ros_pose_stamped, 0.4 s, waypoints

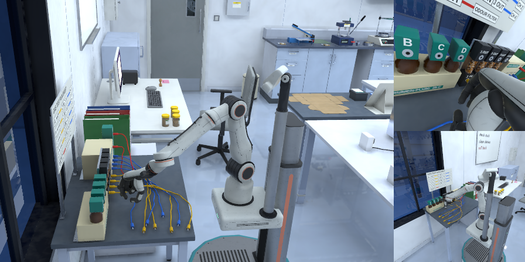R 630 143 55, 18 14 -97, 75 -66 5, 5, tips 24 48 155, 25 86 157, 9 62 105, -14 57 94, -30 55 84. Base. Camera 560 1735 1109, -14 -91 -40, -99 13 4
pose: {position: {x: 0.6296, y: 0.1434, z: 0.0554}, orientation: {x: -0.904, y: -0.411, z: -0.113, w: 0.024}}
gripper: {position: 0.0049}
thumb: {thumb_x: 0.0241, thumb_y: 0.0478, thumb_z: 0.1549}
index: {index_x: 0.0252, index_y: 0.0861, index_z: 0.1565}
middle: {middle_x: 0.0091, middle_y: 0.0620, middle_z: 0.1051}
ring: {ring_x: -0.0138, ring_y: 0.0571, ring_z: 0.0937}
little: {little_x: -0.0304, little_y: 0.0553, little_z: 0.0841}
base: {forward: 0.0000, left: 0.0000, turn_left: 0.000}

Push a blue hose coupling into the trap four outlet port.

pose: {position: {x: 0.6203, y: 0.1839, z: 0.0511}, orientation: {x: -0.792, y: -0.598, z: -0.103, w: 0.066}}
thumb: {thumb_x: 0.0241, thumb_y: 0.0479, thumb_z: 0.1549}
index: {index_x: 0.0251, index_y: 0.0856, index_z: 0.1563}
middle: {middle_x: 0.0090, middle_y: 0.0623, middle_z: 0.1048}
ring: {ring_x: -0.0138, ring_y: 0.0571, ring_z: 0.0938}
little: {little_x: -0.0300, little_y: 0.0548, little_z: 0.0835}
base: {forward: 0.0001, left: 0.0000, turn_left: 0.000}
